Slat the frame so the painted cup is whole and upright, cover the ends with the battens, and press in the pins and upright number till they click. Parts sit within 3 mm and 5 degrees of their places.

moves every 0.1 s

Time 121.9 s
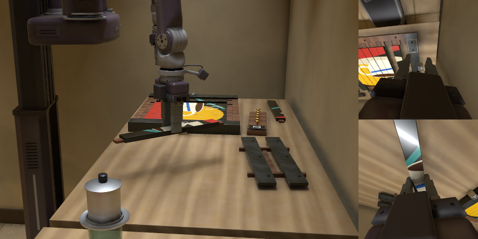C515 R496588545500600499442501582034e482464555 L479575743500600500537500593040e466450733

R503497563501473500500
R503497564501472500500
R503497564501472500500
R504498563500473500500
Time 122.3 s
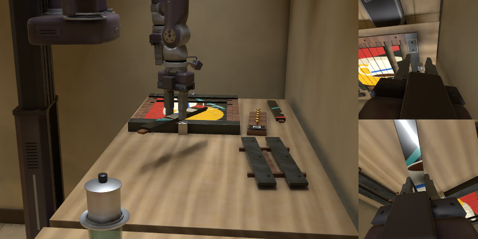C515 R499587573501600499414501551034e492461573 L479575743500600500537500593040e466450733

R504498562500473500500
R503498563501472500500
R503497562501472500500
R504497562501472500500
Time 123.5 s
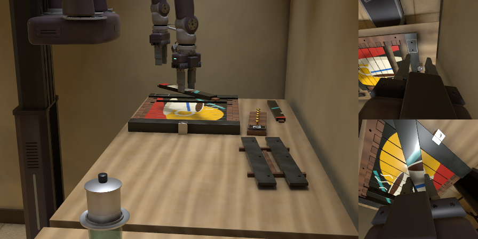C515 R507585655501600499424500435034e490461642 L479575743500600500537500593040e466450733

R504498562501472500500 L499499499
R505497562502472500500
R505497562502473500500
R505498560501474500500
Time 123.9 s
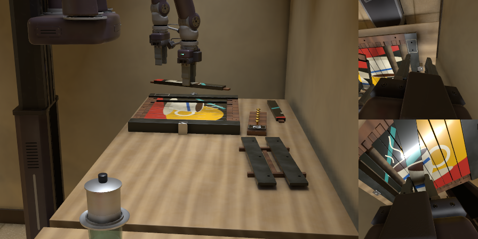C515 R510584682500600500457500410034e484466655 L479575743500600500537500593040e466450733

R504498556501476500500
R503498545501480500500
R502498534501484500500
R502498526501488500500
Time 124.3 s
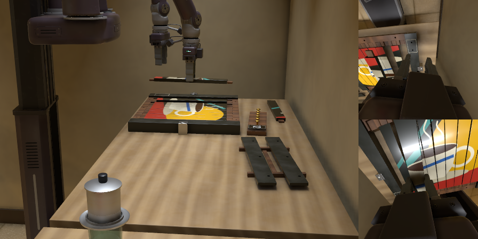C515 R512583701500600500483500401034e480475663 L479575743500600500537500593040e466450733

R501498520501491500500
R500499511501495499500
hold
hold
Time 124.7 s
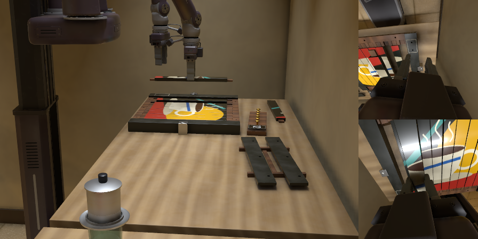C515 R512583705501600501490501401034e479478665 L479575743500600500537500593040e466450733

hold
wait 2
R499499497 L499499498
L499498497
hold
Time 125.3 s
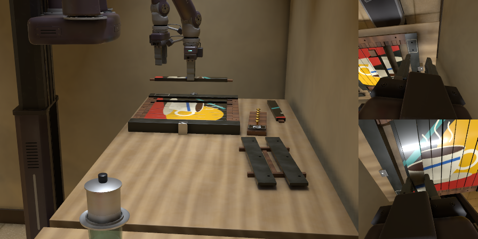C515 R512583705501600501489501401034e479478665 L479575743500600500537501593040e466450733

hold
hold
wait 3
R498509499500500501500
R498520499500500502500
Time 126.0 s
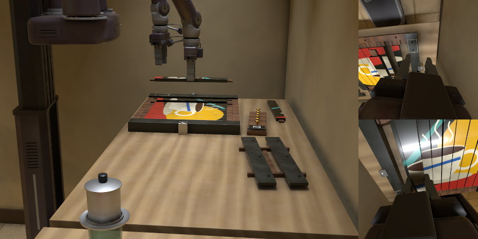C515 R512585705500600501489501401034e480480665 L479575743500600500537500593040e466449733

R498529499501500502500
R498534499501500501500
R498534499501500502500
R499528499501500502500 L499499499
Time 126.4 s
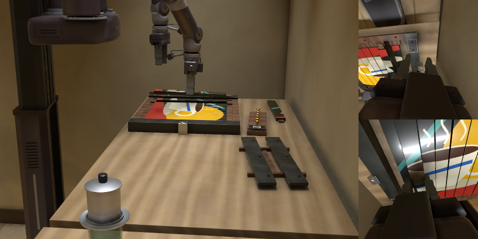C515 R511600705496600501490501401034e481494666 L479575743500600500537500593040e466449733

R499519499501500502500
R500509499
R502503499
R504501499
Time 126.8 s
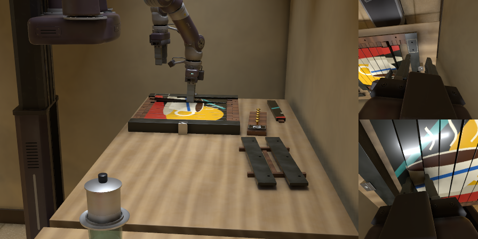C515 R512606705494600502490501401034e481501665 L479575743500600500537500593040e466449733

R502501498500500499500
R500500498500500498510
R499499499500500499507
hold
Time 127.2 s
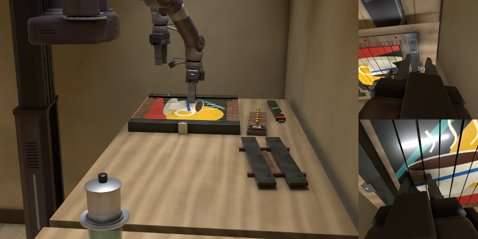C515 R513606705496600502490501401042e481502665 L479575743500600500537500593040e466450733

R499499499
L499499499
hold
hold
R499493499500500499500
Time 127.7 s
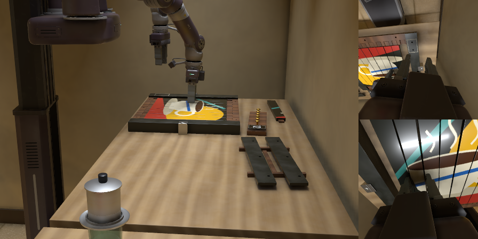C515 R513606705496600501490501401041e481502665 L479575743500600500537500593040e466450733

R500486497500499498500 L500499499500501500500
R504478487500495497500 L505500497500503500500
R507475475499491497503 L511500494500506500503
R512483459499485498500 L523501490500511500500
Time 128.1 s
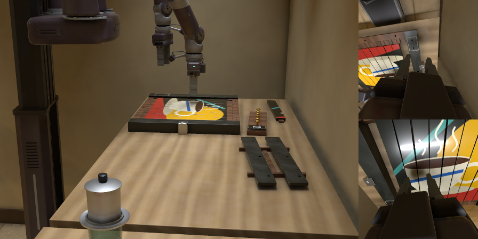C515 R515597697500600501500501400044e483489664 L483576742499600499544501590044e468450732

R516494446500479499500 L534503487500515500500
R517499441500476500500 L545504483500520500500
R517499439499476500504 L553504481500524500500
R517499440499476500500 L554505481500525500500
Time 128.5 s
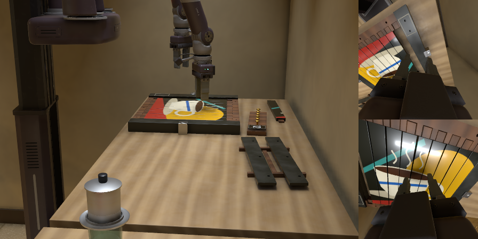C515 R523597672501600501535501406048e491480652 L504578735498600500570501572043e478455724

R516499440499476500500 L555505481500525499504
R516499440499476500500 L555505480500525499500
R517499440499476500504 L554505480500526499500
R517500440499476500500 L552504481499525499500
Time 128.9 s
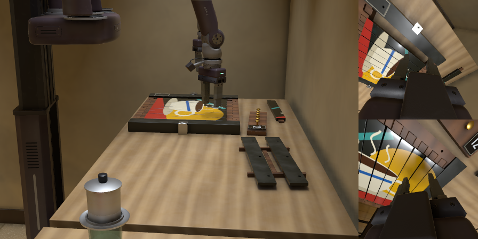C515 R530597646501600501566500425052e499477636 L528581726498600500592502540047e489465717

R517500439499476500500 L550504482499523499500
R517499440499476500500 L542503485500519499500
R517499441499476500504 L531502489500514499503
R517499440500476500500 L521501492500510499500
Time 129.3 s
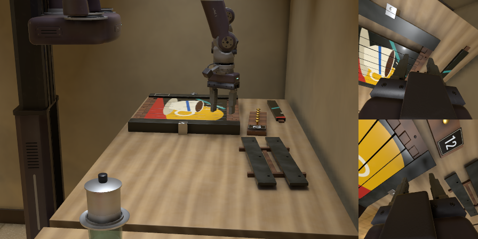C515 R538597620500600501589500454056e505477617 L545583721498600500599502515050e496476712

R517499441500476499500 L512501495500507499500
R517500441499476499500 L505500498
R518500440499477500503
R517500443499478500500 L499499500
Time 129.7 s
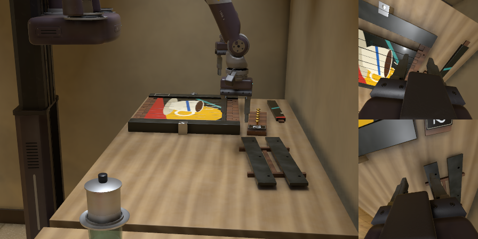C515 R546597594500600501599500488059e506481599 L548583720499600500599501511050e497478711

R517500446499478499500
R514502454499481499500
R510504464499486499500
R506505477499491499500
